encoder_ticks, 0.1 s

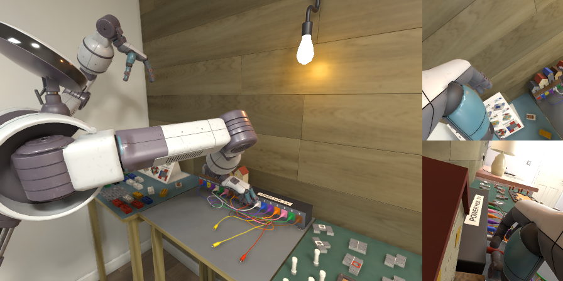R joints 122 22 -128 86 -111 102 -8, 795 -254 31, 27 -32 -91, -21 -94 26, 0, tips 19 45 133, 28 68 136, 9 56 78. L joints 140 54 -55 111 92 -115 55, 543 252 646, 0 0 -100, -100 0 0, 119, tips 21 14 152, 30 -130 154, 6 -130 154. Torso joints 462. Base. Camera -18 -770 570, 71 67 -22, 69 -73 -2
3430,2300,587,3028,786,3207,1959,0,19,45,133,28,68,136,9,56,78,3636,2658,1418,3307,3090,735,2676,119,21,14,152,30,-130,154,6,-130,154,462,0,0,2048

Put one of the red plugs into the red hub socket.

3428,2297,586,3018,782,3203,1957,0,24,51,131,29,60,132,9,55,78,3635,2657,1417,3306,3089,736,2675,119,21,14,152,30,-130,154,6,-130,154,462,0,0,2048
